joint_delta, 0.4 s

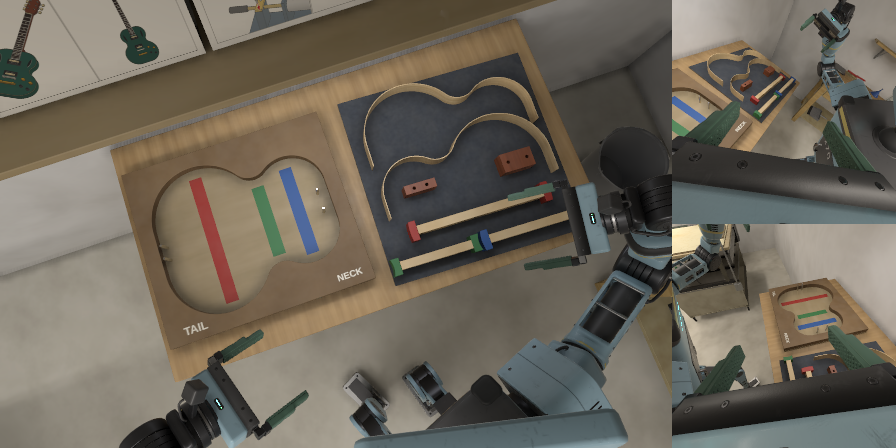R joints 51 78 32 113 -49 91 -21, 334 -370 448, 46 75 -48, 88 -45 13, 110. L joints 108 32 -32 96 -58 85 -4, 431 89 477, -10 -90 -42, -97 0 23, 110. Torso joints 438. Base. Camera 444 -42 1271, 13 -11 -99, -64 -77 0

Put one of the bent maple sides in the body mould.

R502498507504501503507500 L500503503507502499504500 B589489527
